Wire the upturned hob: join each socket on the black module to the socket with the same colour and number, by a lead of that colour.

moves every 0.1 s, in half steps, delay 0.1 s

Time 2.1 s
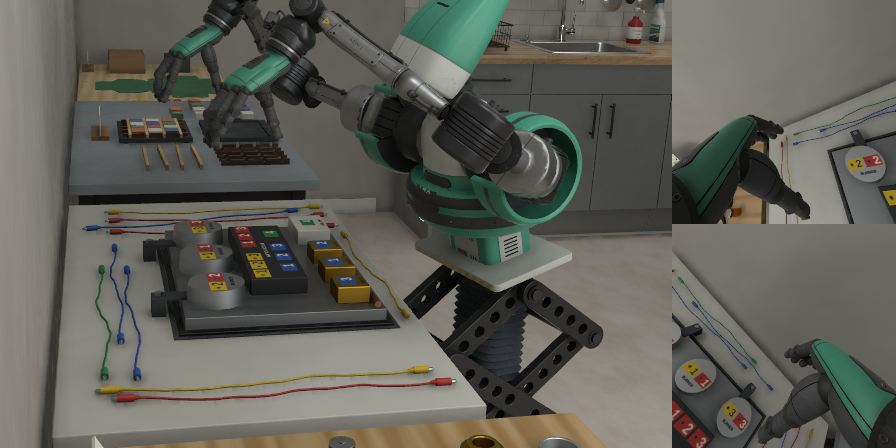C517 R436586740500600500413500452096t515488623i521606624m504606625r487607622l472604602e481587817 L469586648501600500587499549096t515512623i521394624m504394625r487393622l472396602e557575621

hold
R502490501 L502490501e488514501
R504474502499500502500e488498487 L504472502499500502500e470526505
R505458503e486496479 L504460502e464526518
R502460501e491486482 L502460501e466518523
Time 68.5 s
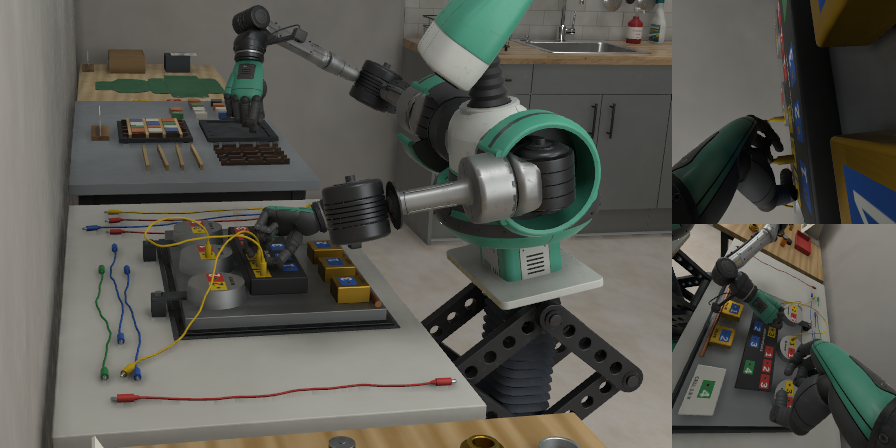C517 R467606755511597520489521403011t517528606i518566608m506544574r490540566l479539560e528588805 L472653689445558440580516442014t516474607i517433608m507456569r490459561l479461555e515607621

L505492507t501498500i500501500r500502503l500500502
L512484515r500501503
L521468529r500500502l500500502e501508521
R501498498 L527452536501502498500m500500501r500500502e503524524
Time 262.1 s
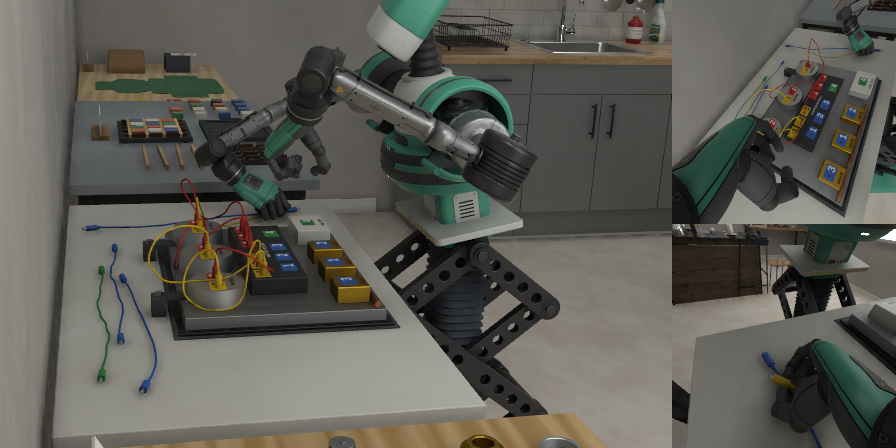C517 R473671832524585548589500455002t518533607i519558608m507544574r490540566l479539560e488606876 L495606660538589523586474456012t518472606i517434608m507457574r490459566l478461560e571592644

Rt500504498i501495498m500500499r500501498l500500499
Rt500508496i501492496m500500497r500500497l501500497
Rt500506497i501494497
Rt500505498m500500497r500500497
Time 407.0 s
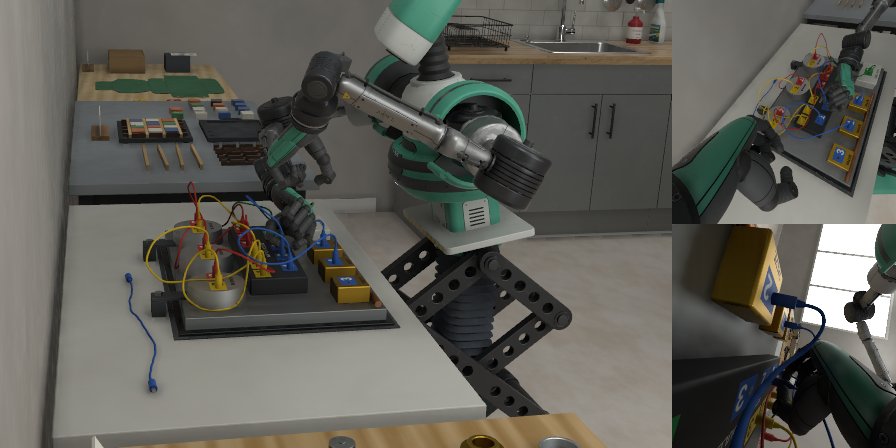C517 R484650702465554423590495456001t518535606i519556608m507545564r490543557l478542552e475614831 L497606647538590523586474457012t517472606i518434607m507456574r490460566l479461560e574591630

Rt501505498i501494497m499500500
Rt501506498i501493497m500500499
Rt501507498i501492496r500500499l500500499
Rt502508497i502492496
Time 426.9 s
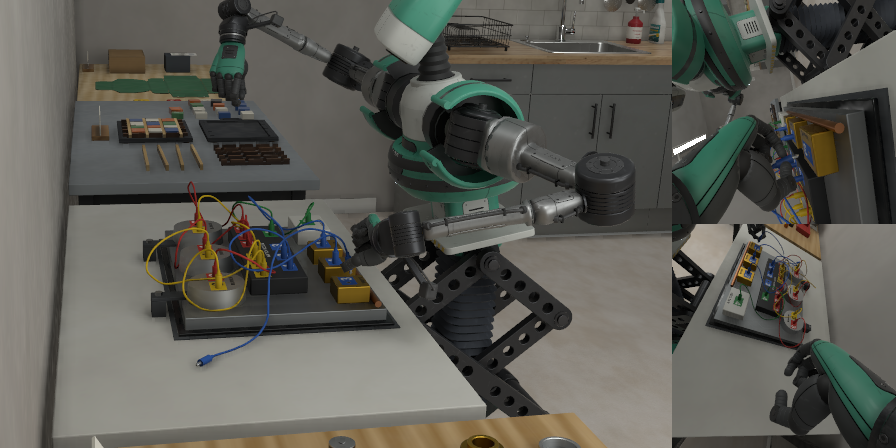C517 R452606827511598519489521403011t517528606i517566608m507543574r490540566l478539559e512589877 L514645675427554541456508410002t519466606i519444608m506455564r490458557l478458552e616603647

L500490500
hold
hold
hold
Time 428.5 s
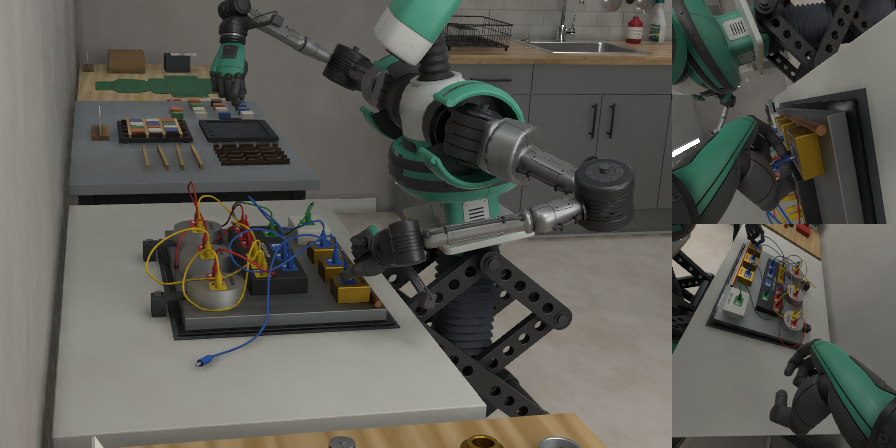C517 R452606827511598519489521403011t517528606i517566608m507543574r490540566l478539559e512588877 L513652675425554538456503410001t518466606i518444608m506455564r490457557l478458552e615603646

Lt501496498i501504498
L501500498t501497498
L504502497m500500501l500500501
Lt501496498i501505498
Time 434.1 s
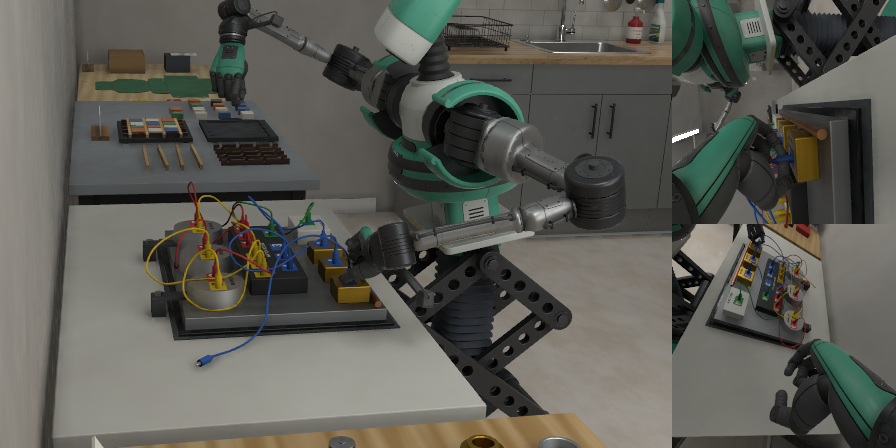C517 R452606827511598519489520403011t517528606i517566608m507543574r490540566l478539559e512588877 L513653675435563543456515411000t515463606i518443609m507455563r490458557l478458551e609601642

hold
L503512499
L503514499
L502506501
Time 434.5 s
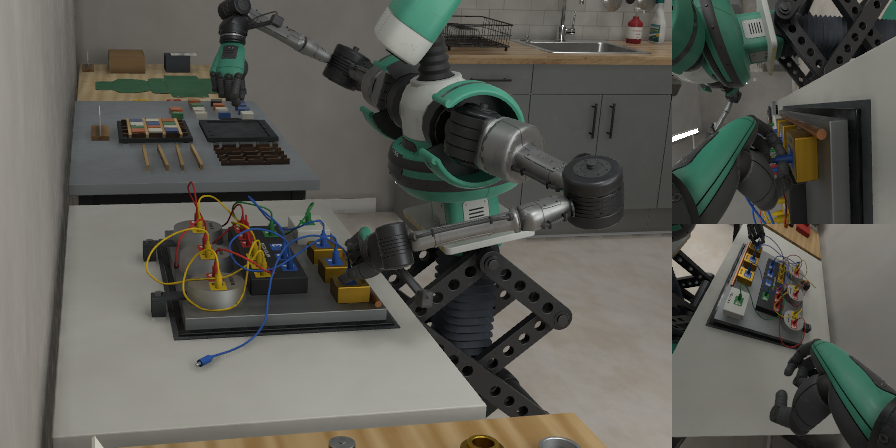C517 R452606827511598519489520403011t517528606i517566608m507543574r490540566l478539559e512588877 L513653675435563543456515411000t515463606i518442609m507455563r490458556l478458551e609601642

L501496503t505480487i505521485
Lt502493496i502508496
L501496503t500501500i500499500
L501496503502500501500
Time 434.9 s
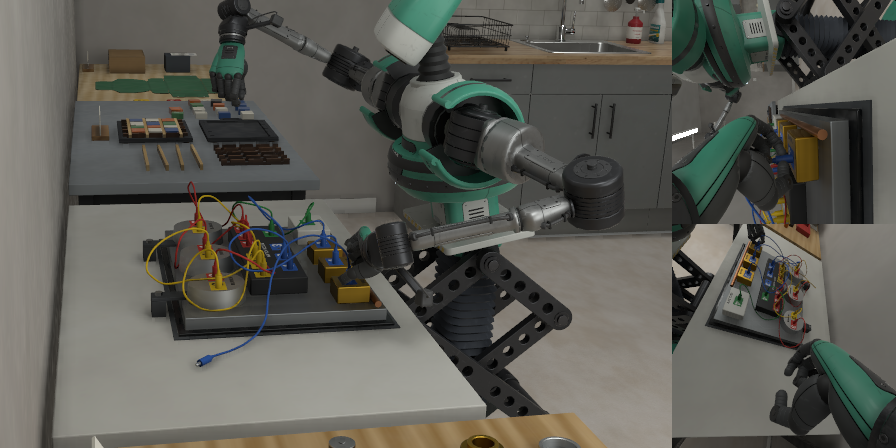C517 R452606826511598519489521403011t517528606i517566608m507543574r490540566l478539559e512588877 L514653675435563543457516411000t516464606i519443609m507455563r490458556l478458551e610601642

Lt499502500i499497500
Lt499502500i499497500
Lt500505499i499494499m500500502r500501501l500501501
L500500500t501508500i499493499m500501505r500503503l500500503
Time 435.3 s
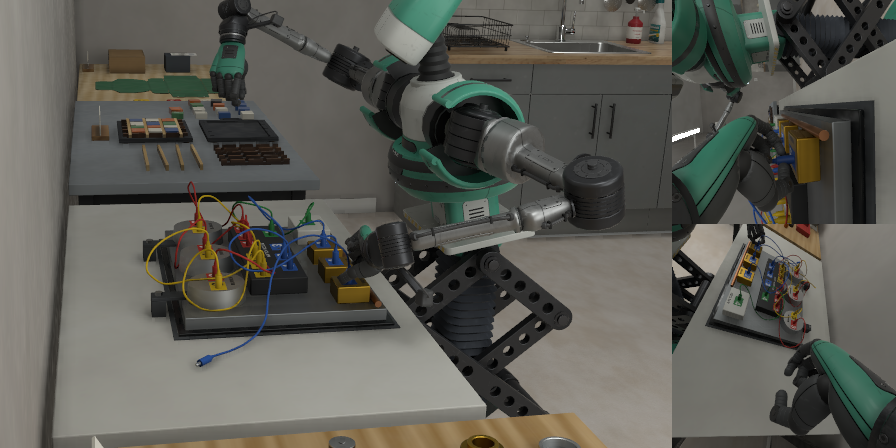C517 R452606826511598519489521403011t517528606i517566608m507543574r490540566l478539559e512588877 L513653675435563543456516411005t515467606i518439609m507455563r490458556l478458551e609601642

Lt502505500i500495499m500500506r500502506l500501504
Lm500500506l501503504
L501498498m500500506l501502505
L507492495t501499500r500500502
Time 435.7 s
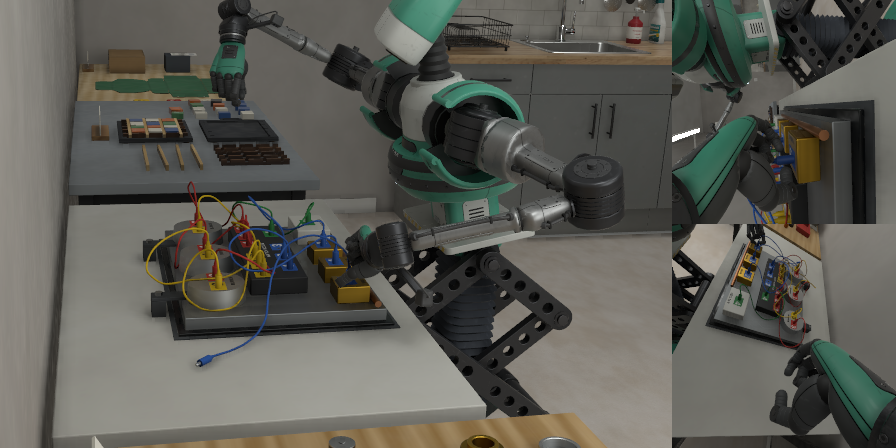C517 R452606826511598519489521403011t517528606i517566608m507543574r490540566l478539559e512588877 L513653675435563543456516411013t517472606i518434608m507456571r490460562l479461556e609601642

L515484492i500501500m499501503r500500502
L530468486r500500502l500500502
L539452481499502497500r500500502
L540438482494502490500r500500502
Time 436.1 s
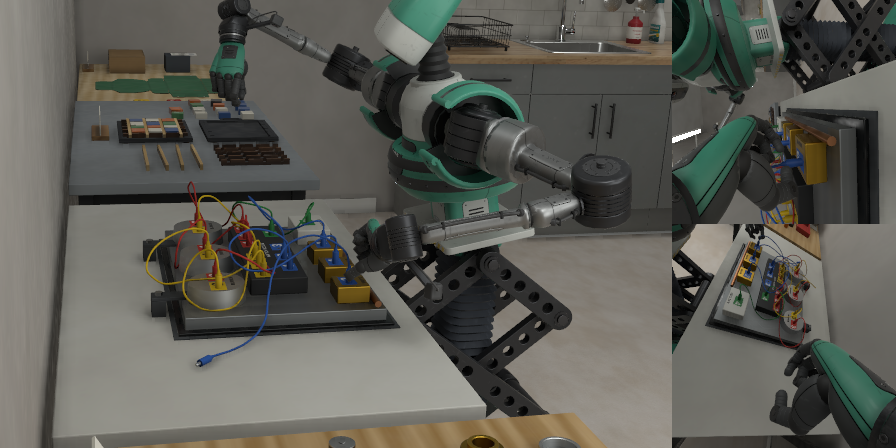C517 R452606826511598519489521403011t517528606i517566608m507543574r490540566l478539559e512588877 L519646672436563543456516411011t517472606i518435608m506457574r490460564l479461559e615601646

L531428482488504480500e515494510
Re504496502 L505420482481504468500e475488478
L477420479478500460500e440482454
L457436474482474460500e446480461
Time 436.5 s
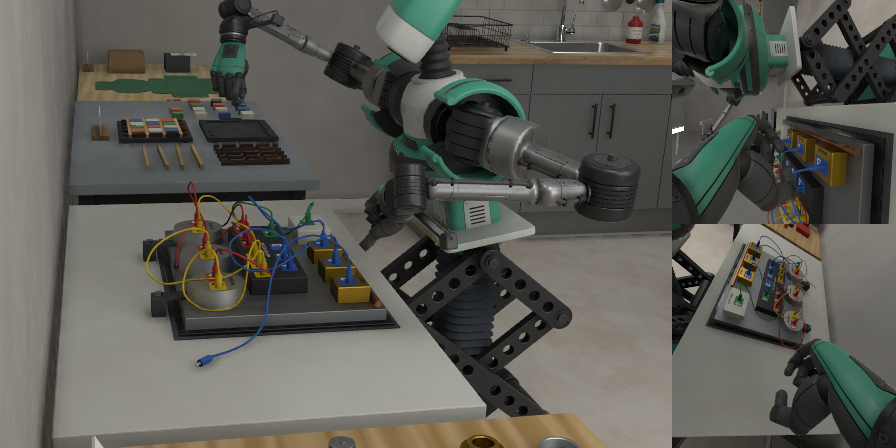C517 R452606827511598519489521403011t517528606i517566608m507543574r490540566l478539559e512588877 L522631668451580535458514410011t517471606i518435608m506457574r490460566l478461560e612599643

L447452468487446464500e466482478
L447466467492428467500e485486490
L452476467496420469500e494490495
L450484466502416470500
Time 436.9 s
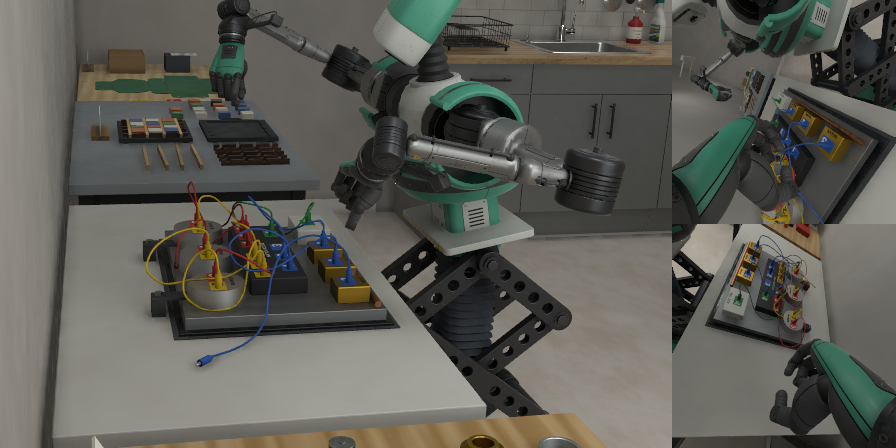C517 R452606826511598519489520403011t517528606i517566608m507543574r490540566l478539559e512589877 L511623660465593509507512401011t517471606i518435608m506457574r490460566l478461560e607596640

L447490464506416471500
L447494464510416471500
L447496462514416473500
L449500463519416476500
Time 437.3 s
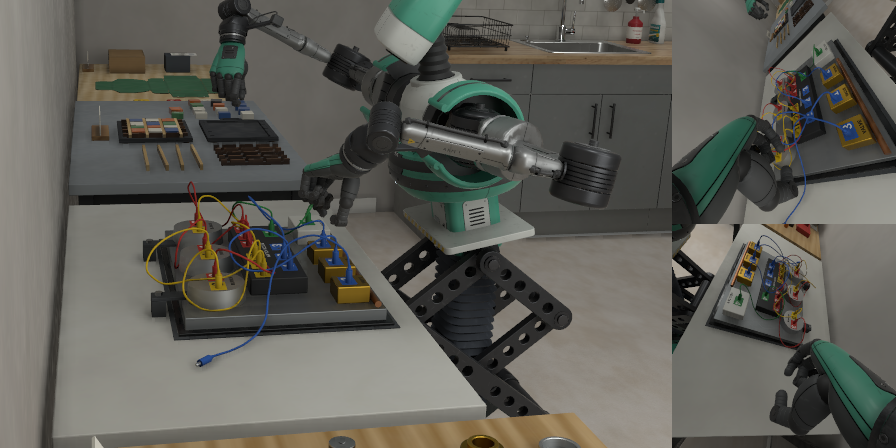C517 R451606826511598519489521403011t517528606i517566608m507543574r490540566l478539559e512588877 L501622652485599499565509425011t517471606i518435608m506457574r490460566l478461560e603592638

L450502461523416480500
L450506461526416484500
L450508461526416489500e486500493
L451512464524414492500e488502494
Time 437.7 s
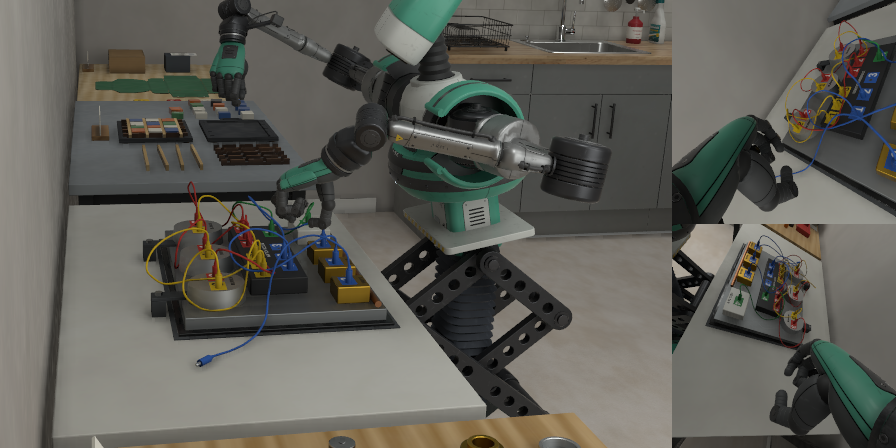C517 R452606826511598519489521403011t517528606i517566608m507543574r490540566l478539559e512588877 L491623644495599511597507478011t517471606i518435608m506457574r490460566l478461560e599591636

L453516465522412496500
L453520465514410498500
L452524467507410499500
L453528469503410499500
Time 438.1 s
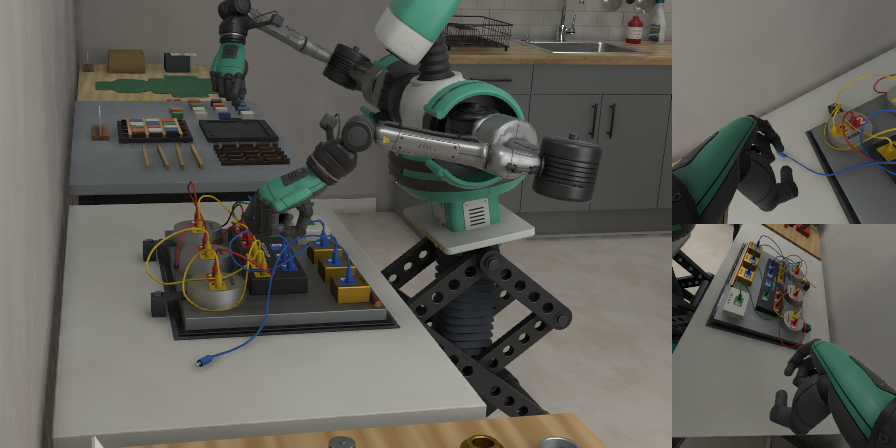C517 R452606826511598519489521403011t517528606i517566608m507543574r490540566l478539559e512588877 L481627637488598518591504542011t517471606i518435608m506457574r490460566l478461560e594590634

L455534470501408498500
L458538472501408498500
L460542473501408498500
L464546477501408498500
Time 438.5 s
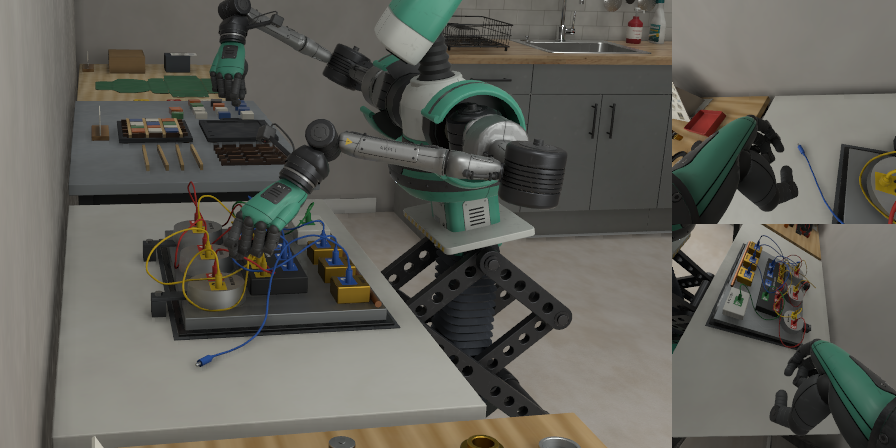C517 R452606826511598519489521403011t517528606i517566608m507543574r490540566l478539559e512588877 L472634630480598508545502589011t517471606i518435608m506457574r490460566l478461560e577593630

L467552481501406498500
L471556486501408498500e382528512
L475560487501408498500e386526521
L479564489501410498500e391528530
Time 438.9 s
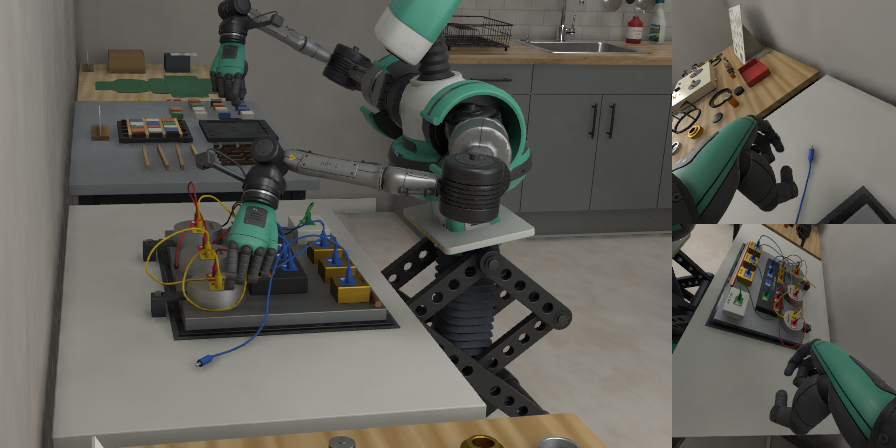C517 R452606826511598519489521403011t517528606i517566608m507543574r490540566l478539559e512588877 L466645626479598495479500598011t517471606i518435608m506457574r490460566l478461560e553599632

L481570493501414498500
L487574495501432498500
L492576498500456500500
L496560498500478500500
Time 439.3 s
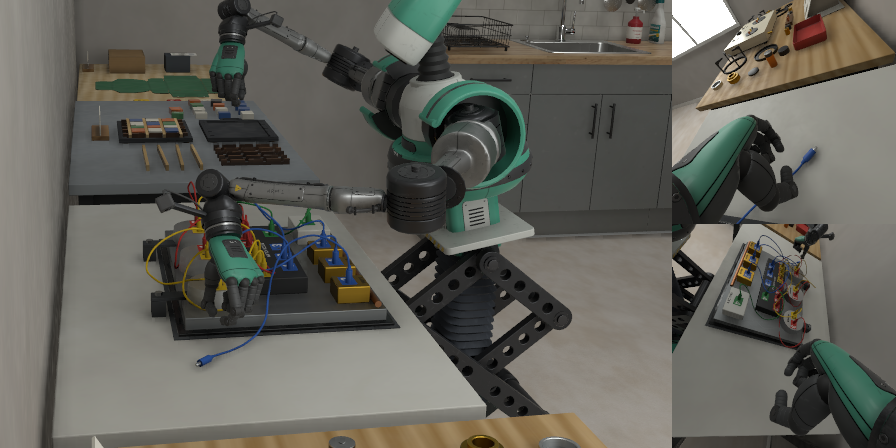C517 R451606826511598519489521403011t517528606i517566608m507543574r490540566l478539559e512588877 L463661624485598487435500576011t517471606i518435608m506457574r490460566l478461560e537607639

L499538497500492500500
L500518500
hold
hold
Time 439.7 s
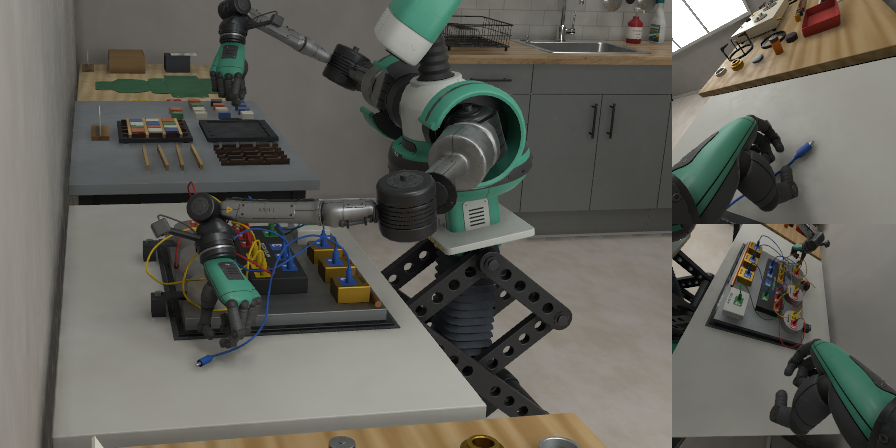C517 R452606826511598519489521403011t517528606i517566608m507543574r490540566l478539559e512588877 L463666624485598486432500573011t517471606i518435608m506457574r490460566l478461560e535609640

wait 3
L499500497500496500500
L496500494500492500500
L495502493500488500500
L496502491500488500500
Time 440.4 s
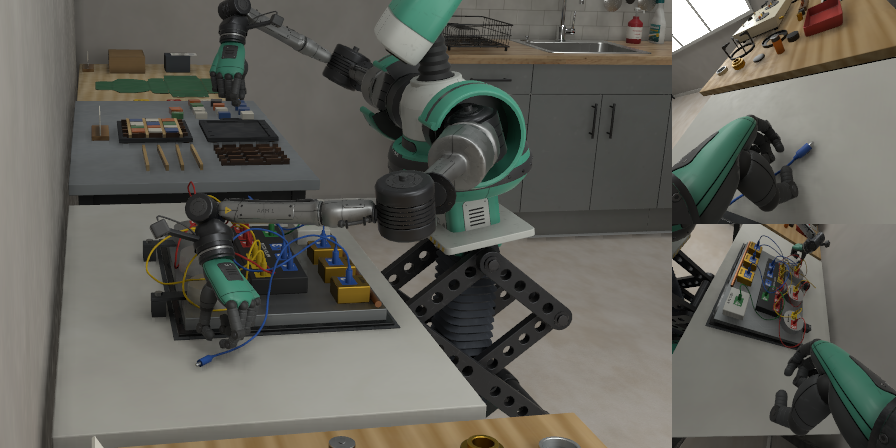C517 R452606826511598519489521403011t517528606i517566608m507543574r490540566l478539559e512588877 L462666623486598486429500570011t517471606i518435608m506457574r490460566l478461560e534609641

L497504492502488501500
L496502491502488501500
L495502493500488500500
L496502491497488501500
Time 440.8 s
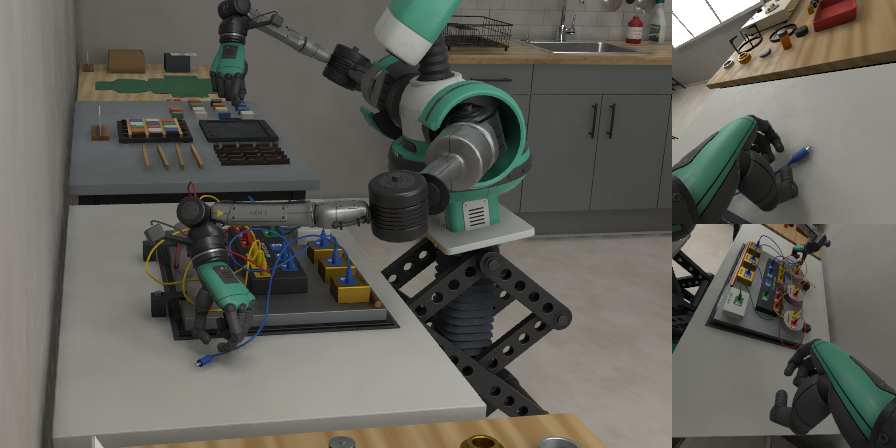C517 R452606826511598519489521403011t517528606i517566608m507543574r490540566l478539559e512588877 L461667621487598485423499564011t517471606i518435608m506457574r490460566l478461560e531610643

L496504491499488502500
L496504491500488500500
L496502491500488500500
L496502491500488500500
